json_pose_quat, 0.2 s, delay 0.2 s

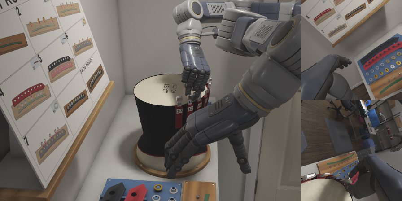R 475 -33 279, 27 15 -95, -51 86 -1, 6, tips 15 31 124, 16 61 125, 6 44 65, -10 42 58, -22 41 52. L 430 393 363, 0 0 -100, -100 0 0, 96, tips 15 12 123, 21 -106 124, 4 -106 125, -13 -107 122, -28 -104 102. Base. Camera 445 861 728, 14 -87 -46, -99 -14 -5
{"right": {"position": [0.475, -0.033, 0.279], "rotation": [0.150, -0.263, 0.952, 0.038], "gripper": 0.006, "thumb": [0.015, 0.031, 0.124], "index": [0.016, 0.061, 0.125], "middle": [0.006, 0.044, 0.065], "ring": [-0.010, 0.042, 0.058], "little": [-0.022, 0.041, 0.052]}, "left": {"position": [0.430, 0.393, 0.363], "rotation": [0.000, 0.707, -0.707, -0.001], "gripper": 0.096, "thumb": [0.015, 0.012, 0.123], "index": [0.021, -0.106, 0.124], "middle": [0.004, -0.106, 0.125], "ring": [-0.013, -0.107, 0.122], "little": [-0.028, -0.104, 0.102]}, "base": [0.000, 0.000, 0.000]}

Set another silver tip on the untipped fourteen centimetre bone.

{"right": {"position": [0.474, -0.033, 0.285], "gripper": 0.008, "index": [0.015, 0.063, 0.125], "middle": [0.006, 0.044, 0.071], "ring": [-0.010, 0.040, 0.062], "little": [-0.021, 0.039, 0.057]}}
